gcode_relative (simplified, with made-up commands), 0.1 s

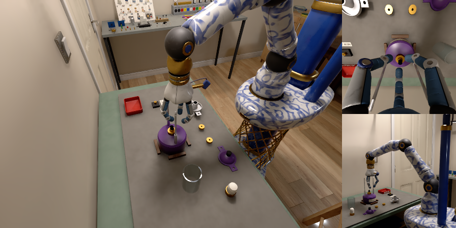R 583 1 158, 0 -1 -100, 69 72 -1, 32, tips 0 -24 146, 21 12 146, -21 12 146. Base. Camera 804 342 567, -35 -62 -70, -86 51 -2

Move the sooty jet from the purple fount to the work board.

G91 G1 X7.4 Y-1.2 Z-4.4 A0.0 B0.0 C0.0 S32.6
